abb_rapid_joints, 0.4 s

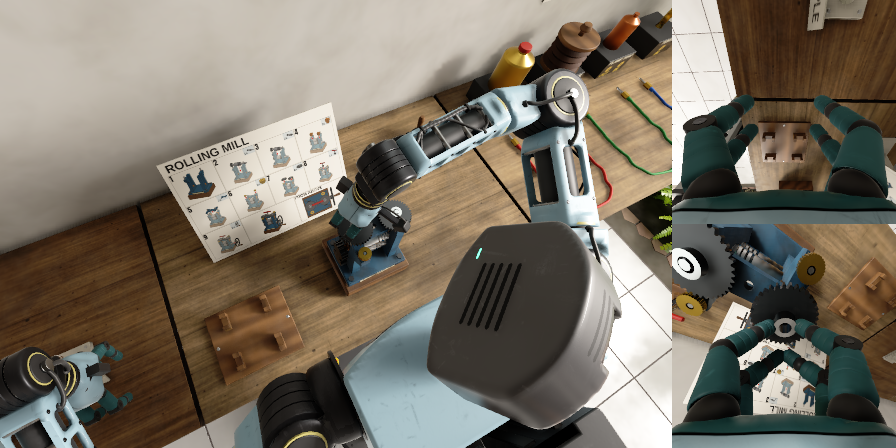R joints 112 24 -87 119 103 -85 -24, 347 11 275, 17 11 -98, -51 86 1, 16, tips 18 -15 130, 19 18 131, -19 5 128, -19 -6 128. L joints -48 60 71 115 -101 115 -3, 268 534 201, 0 0 -100, 100 1 0, 61, tips 19 39 131, 19 -39 131, -19 -39 131, -19 39 131. Torso joints 713. Base. Camera 104 183 915, 35 -21 -91, -44 -90 4
T_ROB_R: MoveAbsJ [111.7,23.7,-87.4,119.0,102.7,-84.8,-24.4], vmax, fine, tool0;
T_ROB_R: g_MoveTo 16.2;
T_ROB_R: Set_thumb [18.4,-14.9,130.5];
T_ROB_R: Set_index [18.6,17.5,131.2];
T_ROB_R: Set_middle [-18.6,5.0,127.6];
T_ROB_R: Set_ring [-18.6,-5.7,127.7];
T_ROB_L: MoveAbsJ [-47.6,59.7,71.1,115.5,-100.9,115.3,-3.2], vmax, fine, tool0;
T_ROB_L: g_MoveTo 61.4;
T_ROB_L: Set_thumb [18.7,38.9,131.0];
T_ROB_L: Set_index [18.6,-38.8,131.0];
T_ROB_L: Set_middle [-18.6,-38.6,131.0];
T_ROB_L: Set_ring [-18.6,38.9,131.4];
Set_torso [713.1];
Set_base [0.0,0.0,0.0];

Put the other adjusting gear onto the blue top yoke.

T_ROB_R: MoveAbsJ [108.9,24.1,-90.1,121.0,98.9,-82.4,-23.3], vmax, fine, tool0;
T_ROB_R: g_MoveTo 1.3;
T_ROB_R: Set_thumb [18.3,1.9,123.5];
T_ROB_R: Set_index [18.6,-9.5,118.2];
T_ROB_R: Set_middle [-18.6,-10.0,118.7];
T_ROB_R: Set_ring [-18.6,10.3,118.7];
T_ROB_L: MoveAbsJ [-47.6,59.6,71.2,115.7,-100.9,115.4,-3.1], vmax, fine, tool0;
T_ROB_L: g_MoveTo 61.6;
T_ROB_L: Set_thumb [18.7,39.0,131.4];
T_ROB_L: Set_index [18.6,-38.5,130.8];
T_ROB_L: Set_middle [-18.6,-38.1,130.4];
T_ROB_L: Set_ring [-18.6,39.2,131.4];
